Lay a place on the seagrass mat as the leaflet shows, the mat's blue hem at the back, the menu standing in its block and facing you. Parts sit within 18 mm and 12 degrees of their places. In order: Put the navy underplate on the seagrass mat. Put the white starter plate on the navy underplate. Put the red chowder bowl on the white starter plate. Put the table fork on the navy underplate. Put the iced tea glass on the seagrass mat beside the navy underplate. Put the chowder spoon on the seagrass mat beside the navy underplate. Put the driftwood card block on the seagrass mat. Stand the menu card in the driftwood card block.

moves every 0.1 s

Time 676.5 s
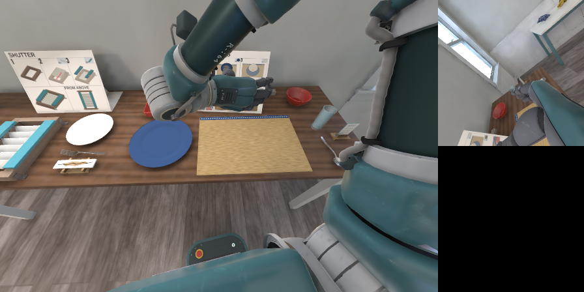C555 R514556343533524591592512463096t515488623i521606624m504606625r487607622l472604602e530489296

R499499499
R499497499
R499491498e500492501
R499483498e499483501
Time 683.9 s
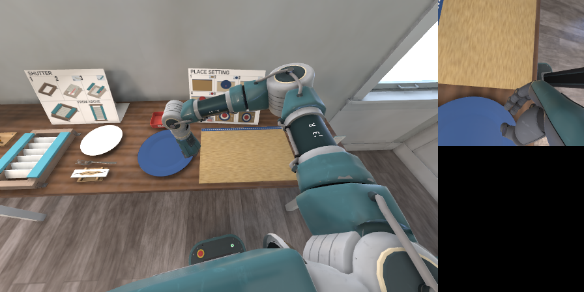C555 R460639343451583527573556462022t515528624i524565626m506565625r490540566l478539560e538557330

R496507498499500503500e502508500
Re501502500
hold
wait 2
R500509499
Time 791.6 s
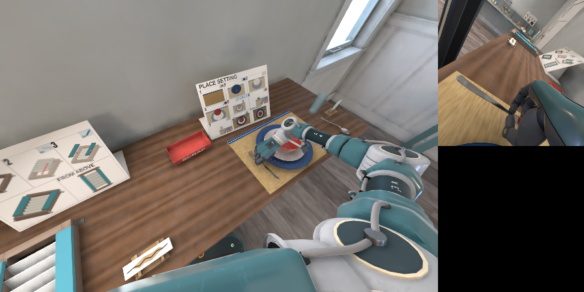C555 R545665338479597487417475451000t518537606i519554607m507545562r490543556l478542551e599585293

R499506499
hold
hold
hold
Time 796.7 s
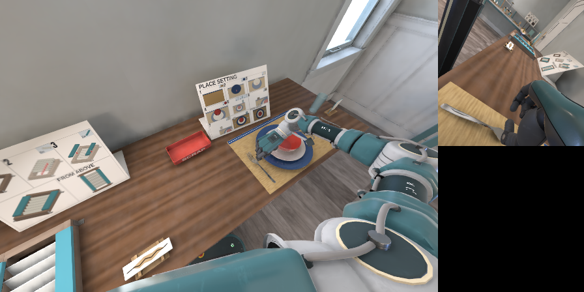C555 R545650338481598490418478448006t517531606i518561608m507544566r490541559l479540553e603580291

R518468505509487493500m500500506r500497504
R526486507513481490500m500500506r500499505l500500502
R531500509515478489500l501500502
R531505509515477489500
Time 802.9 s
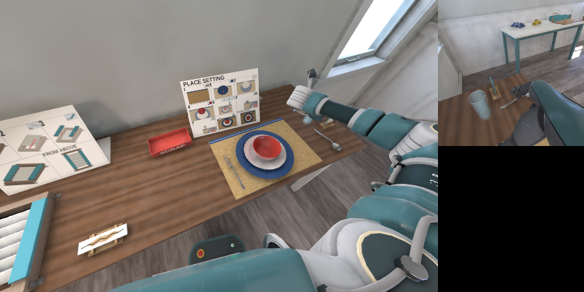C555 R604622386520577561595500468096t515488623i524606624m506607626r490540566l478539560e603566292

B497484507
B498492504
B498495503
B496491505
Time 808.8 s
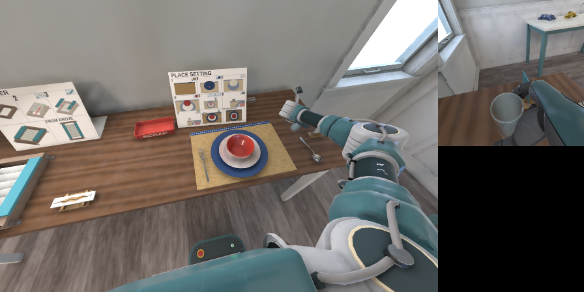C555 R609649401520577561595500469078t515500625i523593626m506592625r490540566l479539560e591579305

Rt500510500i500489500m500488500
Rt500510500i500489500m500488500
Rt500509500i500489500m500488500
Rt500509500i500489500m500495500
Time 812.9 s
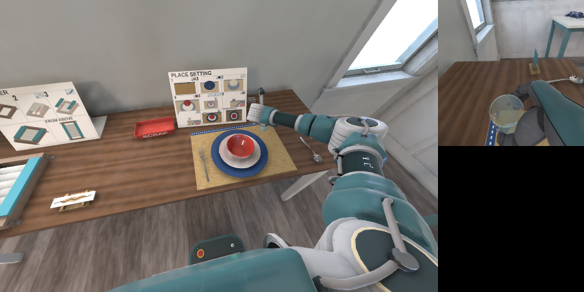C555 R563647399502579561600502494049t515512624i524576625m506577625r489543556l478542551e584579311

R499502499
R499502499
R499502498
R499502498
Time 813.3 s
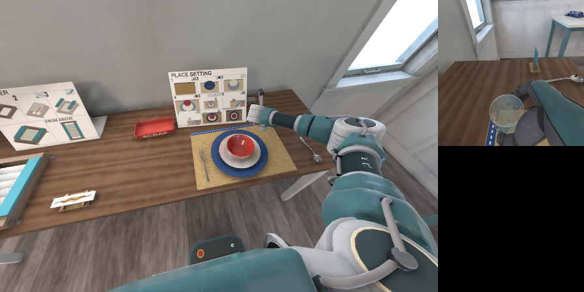C555 R563648399502579562600502494049t515512624i524576625m506577625r489543556l478542551e583580311

R499498499
R499498499
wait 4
Rt501514499i499493499m500493499
Rt500505500i500498500m500498500
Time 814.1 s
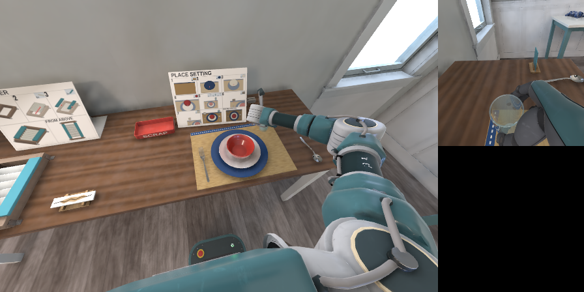C555 R563648399502579561600502494050t515511625i524576625m506577626r489543556l478542551e583580311

Rt500499500i500501500m500501500
Rt500499500i500501500m500501500
Rt500498500i500502500m500502500
Rt500498500i500502500m500502500
Rt500495500i500507500m500507500r500499501l500499501
Rt500492500i500512500m500511500r501497503
Rt500495500r500498506l501498505
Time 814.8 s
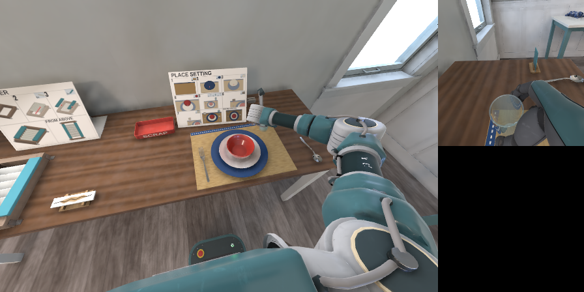C555 R563648399502579561600502494064t515505625i524585626m506585626r490541557l478541552e583580311

Rr500500505l501499503
R499498498r500500504l501499506
R499491492
R499483485r500500502l500499504
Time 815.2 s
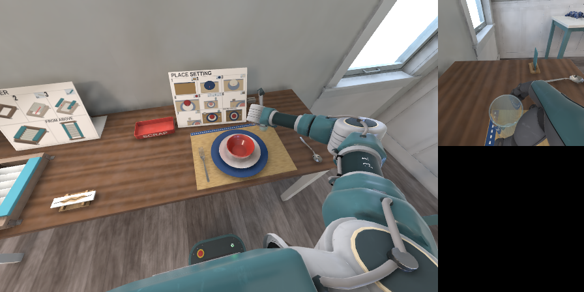C555 R563647398502579561600502494072t515503625i524590625m506590626r490540563l479540558e584579310

R499476479r500500502
R499474476r500500502
R503476475498500499500r500500502
R510482475496499498500
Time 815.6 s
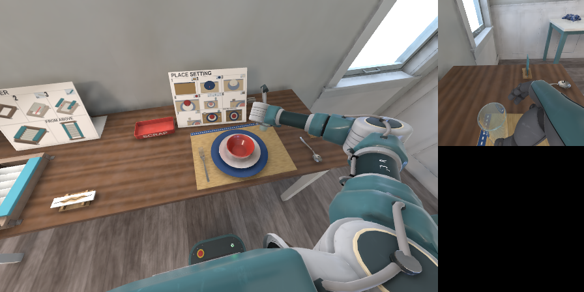C555 R563637390502579561600501494072t515503625i524590625m506590626r490540565l478539559e591575306

R524496476492497496500
R536508476488496494500
R544515477486496493500
R545516477485495493500
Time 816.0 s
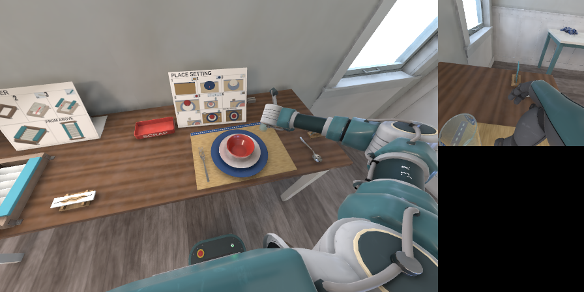C555 R576639380506587549600494499072t515503625i524590625m506590626r490540566l478539560e599572299

R546515477485495492500
R546515476485495492500
R546514476485496493500
R547513477485496493500
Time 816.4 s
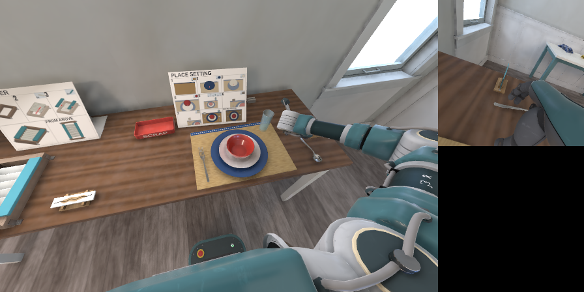C555 R595646370512594530598485509072t515503625i524590625m506590626r490540566l478539560e606569291

R547512477485495493500
R545511477486495492500
R540509479488496493500
R533507483490497495500
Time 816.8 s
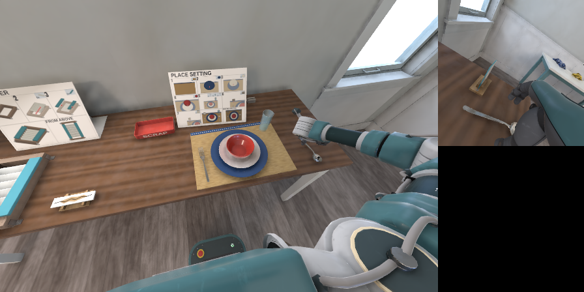C555 R614651361520597513596478519072t515503625i524590625m506590626r490540566l478539560e610568284

R522505489493498497500
R513503492495499497500
R505501496
hold
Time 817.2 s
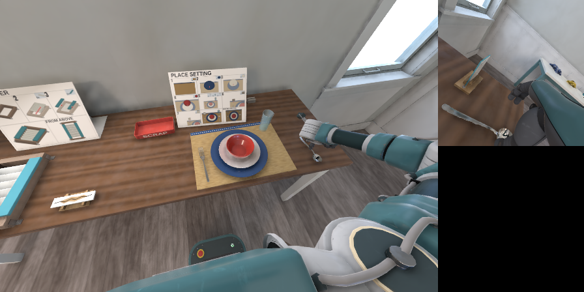C555 R621652358524597505594476522072t515503625i524590625m506590626r490540566l478539560e611567283

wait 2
Ri500501500m500499500
Rt500497500i498505500m499487497
Rt500491500i495510500m499465481
Rt500487499i493512499m500459462
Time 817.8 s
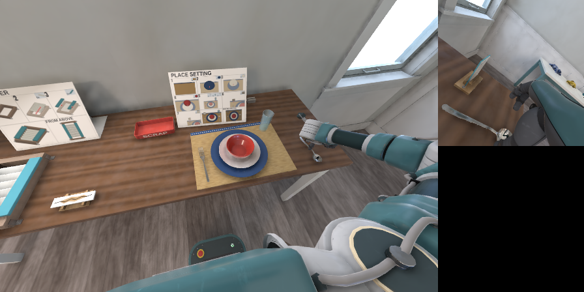C555 R621652358524597505594476522069t515497625i520599626m505564614r490540566l478539560e611567283

Rt500488498i493510498m501470458
Ri496505498
hold
Rm500499494
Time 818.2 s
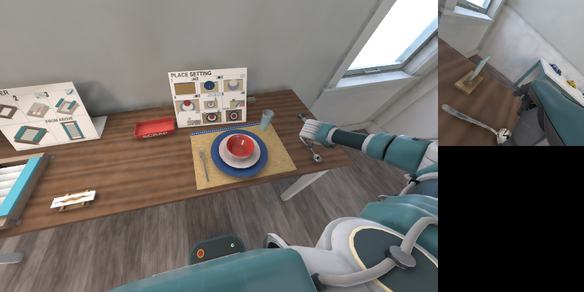C555 R621652358524597505594476522072t515488623i515605624m506544579r490540566l478539560e611567283

Rm500500495
hold
Rm500500499
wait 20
R499508498t500511502i500488502
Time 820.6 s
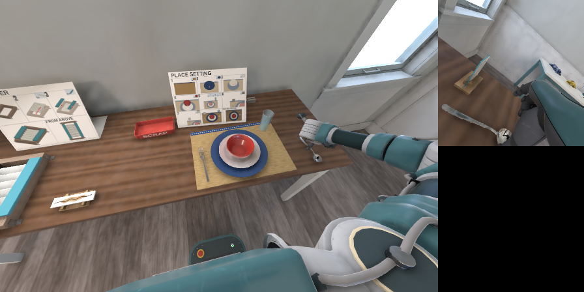C555 R621652358524597506594476522072t515487623i515606623m506544574r490540566l478539560e611567283

R498517498t500516502i500482499
R498524498t500516498i500483495
R499524499t500512493i500487488
R499520499t500510486i501489485
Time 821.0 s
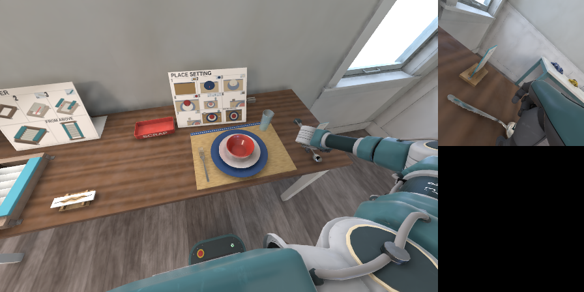C555 R620662357524597505594476522040t515508620i515582616m506544574r490540566l478539560e609571286

R499514499t501510485i501490489e495504507
R499506499t501510489i501490495
R499501499t502513495i501491499
Rt501510498i501495500
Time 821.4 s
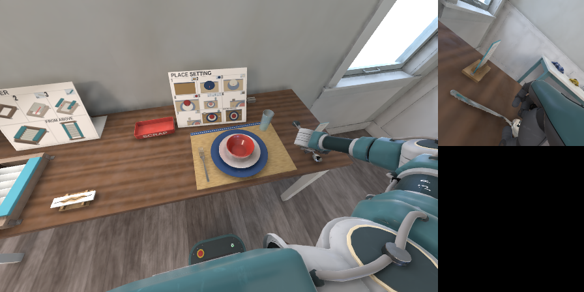C555 R620665357524597506594476522020t517521607i517570608m506544574r490540566l478539560e607572287

Rt500503499i500496499
Ri500498500
Rt500499500i500498500
Rt501503500
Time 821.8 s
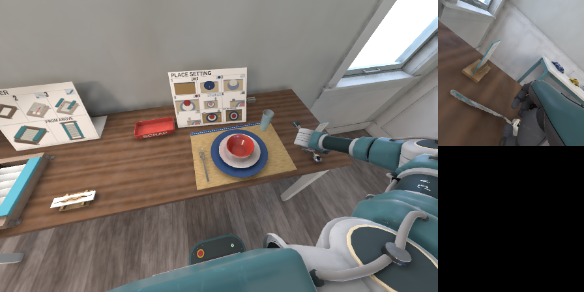C555 R620665358524597506594476522017t517523606i517567608m506543574r490540566l478539560e607572287

Rt501504500
R499500499500499501500t500501499i500498499
R500503499t500502499i501496498m500500497r500500498l501501498
R500505499t500499500i500499500m500500499r500500501l501500500
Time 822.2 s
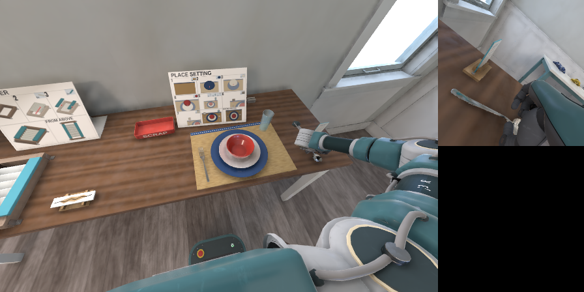C555 R620666358523597506594477523013t517526606i518565607m506543573r490540565l479539559e607572287

R500505499t500502500i500498500r500500499l501500499
R499505499t500501501i499502501m500500502r500500501l500500501
R499505499i500502500
R499505499l500500501
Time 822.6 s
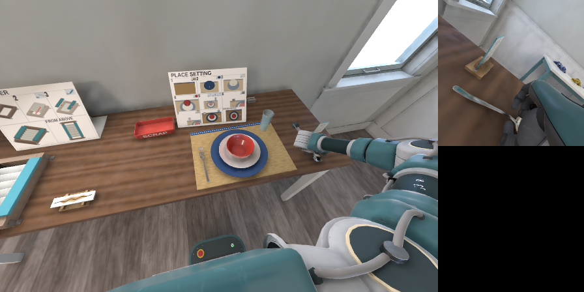C555 R620668358523597506594477523012t517527607i517566608m506543574r490540566l479539559e607573288

R499505499
R499505499
R499504499
R499503499
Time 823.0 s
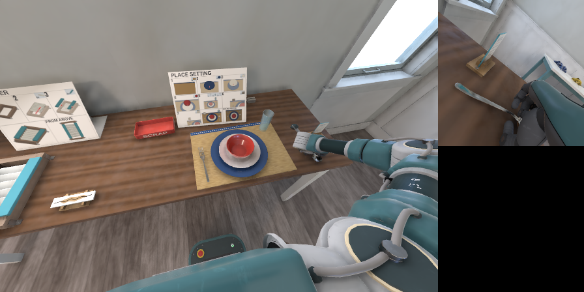C555 R620670358523597506594477523012t517527607i518567607m506543574r490540566l479539560e606574289

R499503499
R499503499
R500502499
R499499499
hold
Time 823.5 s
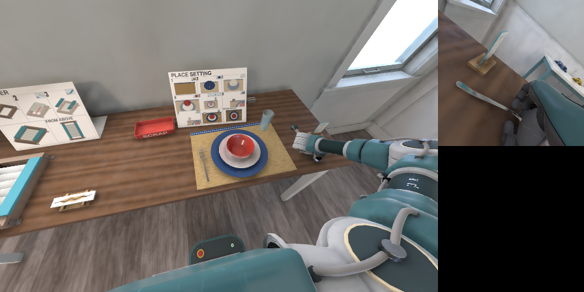C555 R620671358523597506594477523012t517528607i518567607m506543574r490540566l479539560e605575290

hold
hold
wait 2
R500495498
R500492498t501503500i500498501
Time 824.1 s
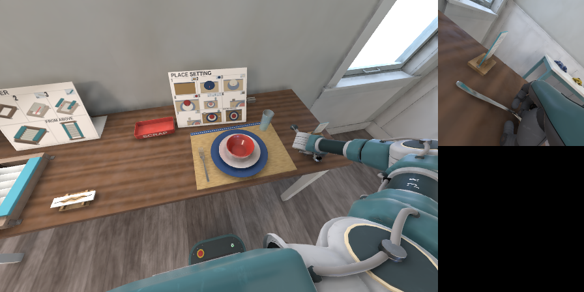C555 R620671358523597506594477523012t517528607i518567607m506543574r490540566l479539560e606574289

R500493499t500505500i500495501
Ri500495500
Rt500503500i501494500
Ri501494500
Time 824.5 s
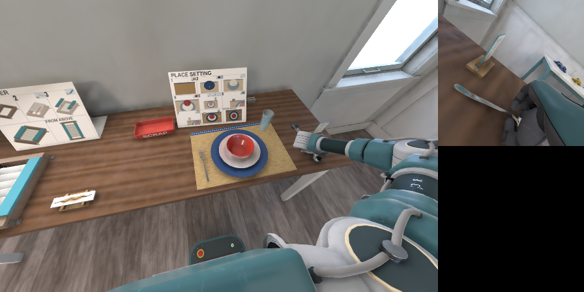C555 R620669358523597506594476523005t517532607i518562608m506543574r490540566l479539560e606574289

Rt500501500
Rt500502500i500494500
Rt500503500i500494500
Rt500503500i501494499
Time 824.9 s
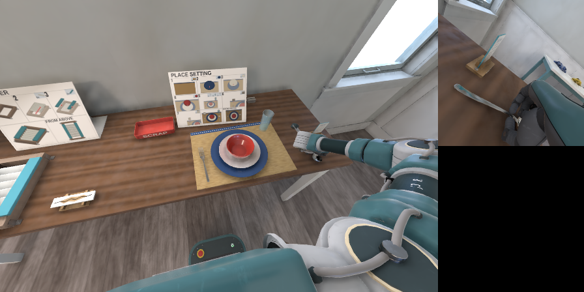C555 R620669358523597506594476523000t517535607i519555609m506543574r490540566l479539560e606574289

Rt500503500
Rt500499499i500499499
Rt500501498i500497498m500500499r500500499l500500499
Rt501504497i501495497m500500497r500500497l500500497
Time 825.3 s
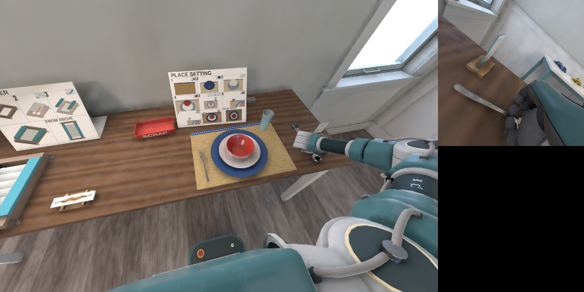C555 R620669358523597506594477523000t517535606i519553608m506543574r490540566l479539560e606574289

Rt501504498i501496498l501500497
Rt501505498i501496498m500500497r500500497
Rt500504499i500497499m500500497r500500497l501501498
R499499499t500503499m500500497l500500498
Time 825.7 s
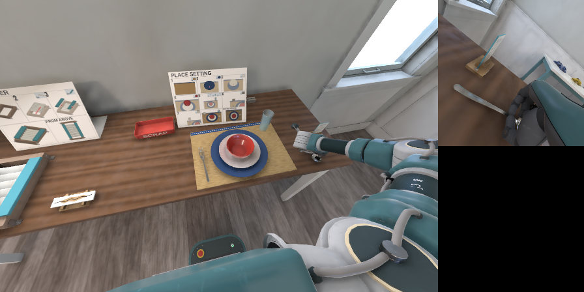C555 R620669358523597506594476523000t518537605i520551607m506543571r490540563l479539557e606574289

Rm500500497r500500497l500500498
Rm500500497r500501498l500500498
hold
R499499499
R499497499m500501499r500501499l500501499
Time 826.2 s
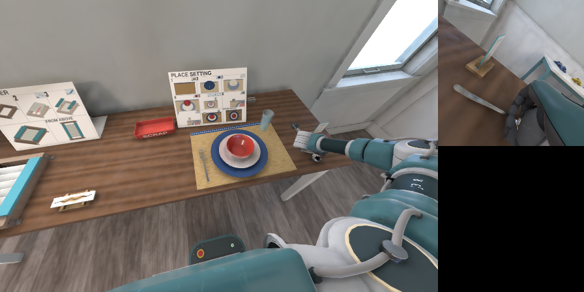C555 R620669358523597506594477523000t518537605i519551608m507544566r490541559l479540554e606574289

R499495499
R500492498t501503499i501496498
R500489498
R500488499
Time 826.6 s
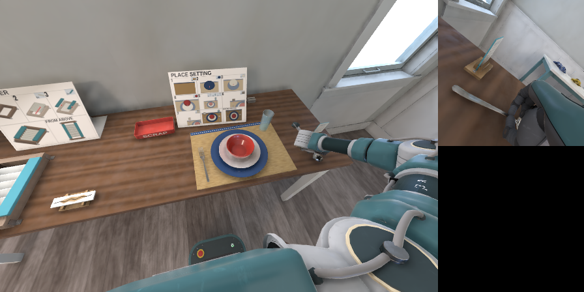C555 R621666357523597506594476523000t518537606i519551608m507544566r490542559l478541553e607572288

R499487499
R499487499
R499489499
R499494499
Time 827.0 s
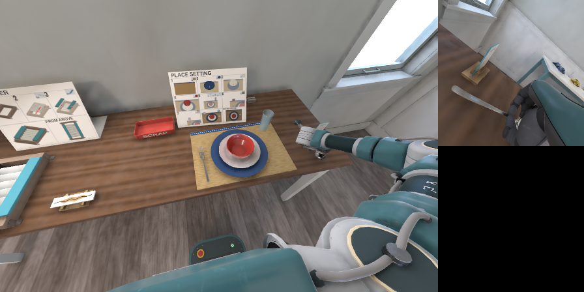C555 R620662358523597506594477523000t518537606i520551608m507544566r490542559l478541553e608570286

hold
hold
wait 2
R499491495501503500500
R500485490501507500500
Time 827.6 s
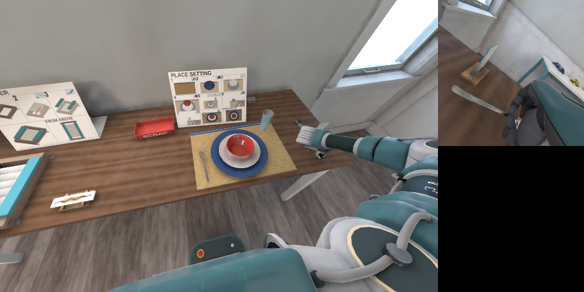C555 R620661357523597506595476522000t518537606i520551608m507544566r490542559l478541553e609570285

R501485482500515500500
R502492473500522500500
R501496468500527500500
R500497466500529500500
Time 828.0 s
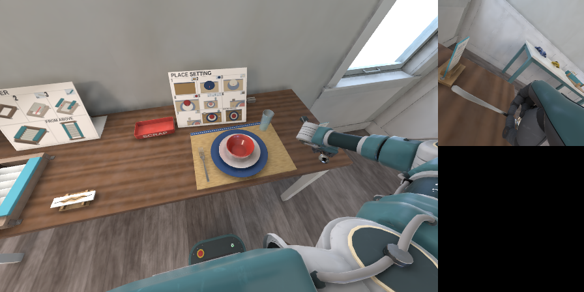C555 R621657348524597500597476496000t518537606i520551608m507544566r490542559l478541553e610569284

R498497466499530500500
R495497466499531500500
R491496467499531500500
R488496468500531500500
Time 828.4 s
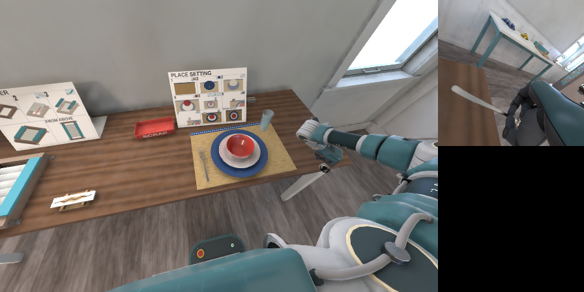C555 R620656334522597490587476456000t518537606i520551608m507544566r490542559l478541553e609570285

R484496470500531500500
R481496471499531500500
R477496475499531501500
R475496477500531501500
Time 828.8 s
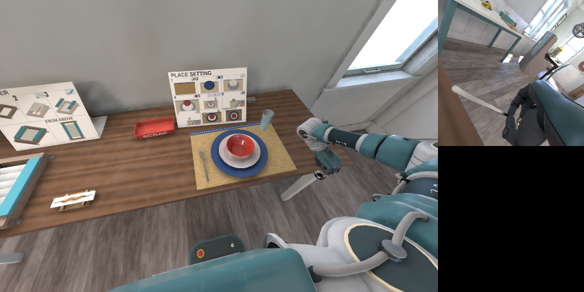C555 R612654323516597481561475425000t518537606i520551608m507544566r490542559l478541553e609571285

R473496480500531501500
R471496483500531500500
R469497487500531500500e498500504
R467496490500531501500
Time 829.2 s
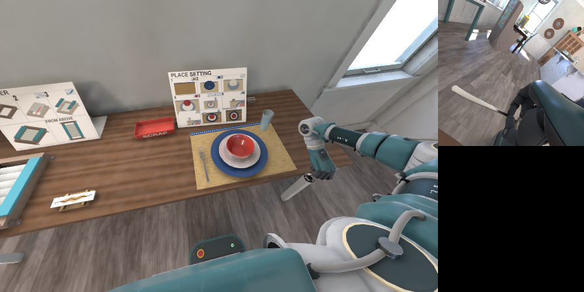C555 R601653316507597477524476406000t518537606i520551608m507544566r490542559l478541553e609571285

R466496494500531501500
R466496497500531501500
R465496501500531501500
R466496505500531501500
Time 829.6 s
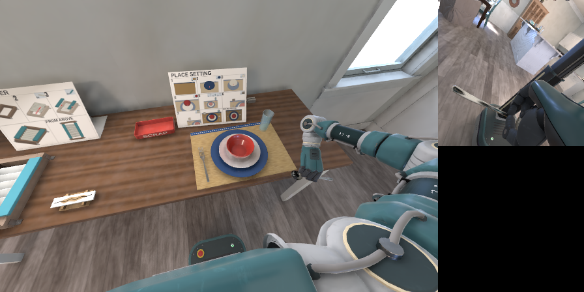C555 R587651315496597475484475405000t518537606i520551608m507544566r490542559l478541553e609571285

R466496510500531500500
R467496513501531500500
R468496517501531501500
R471496519501531501500
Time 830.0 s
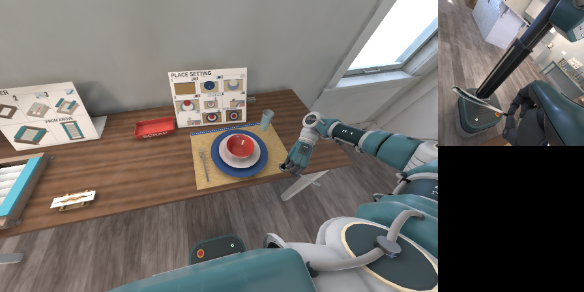C555 R573650320487597479446475420000t518537606i520551608m507544566r490542559l478541553e609571284

R473497523501531501500
R475496526501531500500
R477496528500530500500
R479496529501529501500
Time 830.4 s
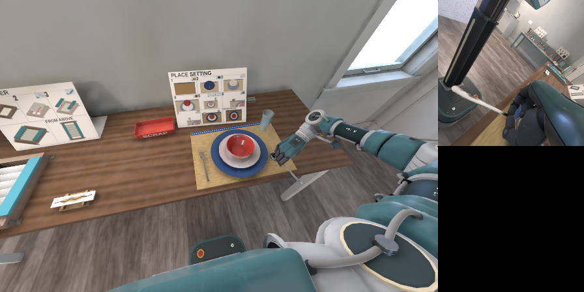C555 R563648331480597486417475449000t518537606i520551608m507544566r490542559l478541553e609572284

R483497526501526501500
R487497521501521500500
R490497514501514500500
R493498508501509500500
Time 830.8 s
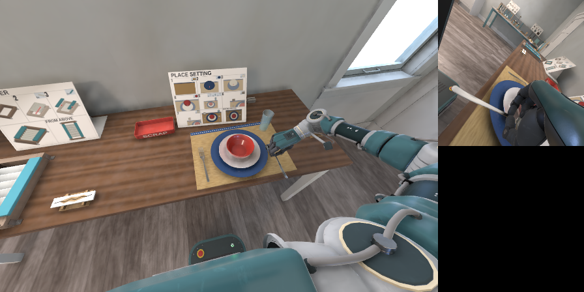C555 R557647340476597492406475476000t518537606i520551608m507544566r490542559l478541553e610572283

R496499503
hold
hold
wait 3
R500500499
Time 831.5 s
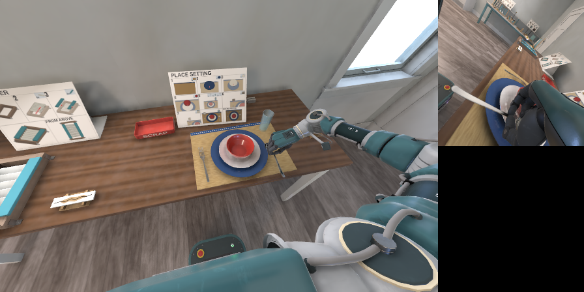C555 R557647341476597494405475479000t518537606i520551608m507544566r490542559l478541553e610571283

hold
hold
hold
B504498500
B514491500
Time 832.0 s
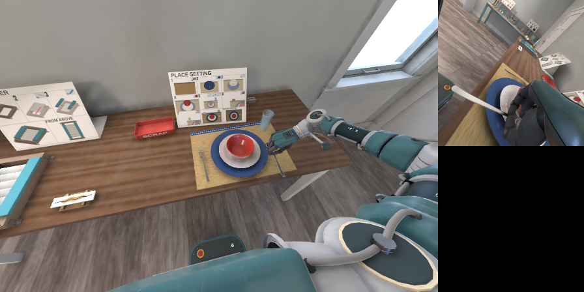C555 R557648342476597494405475479000t518537606i520551608m507544566r490542559l478541553e610572283

B527483501
B536477501
B537477501
B529481500
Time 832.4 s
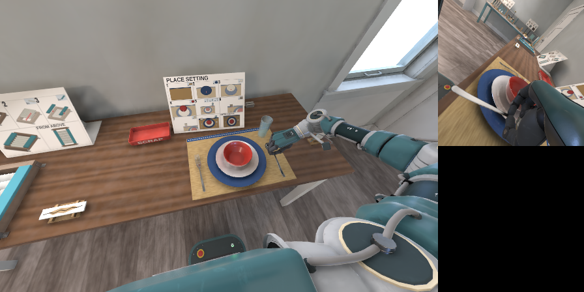C555 R557648342476597494406475479000t518537606i520551608m507544566r490542559l478541553e610572283

B514490500
hold
hold
hold
